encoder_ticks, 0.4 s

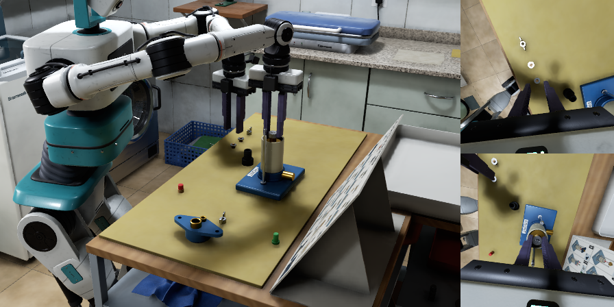R joints 109 7 -103 56 -68 92 -27, 562 -56 161, 0 0 -100, 96 -28 0, 25. L joints 98 40 -94 108 -84 89 -51, 428 153 79, 0 0 -100, 87 -49 0, 36. Torso joints 320. Base. Camera 636 -1382 713, -13 90 -42, 99 14 1
3291,2132,872,2687,1271,3097,1745,25,3166,2500,979,3279,1098,3065,1463,36,320,0,0,2048

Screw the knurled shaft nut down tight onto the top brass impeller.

3316,2122,818,2680,1323,3073,2253,0,3167,2500,979,3278,1098,3066,1462,36,319,0,0,2048
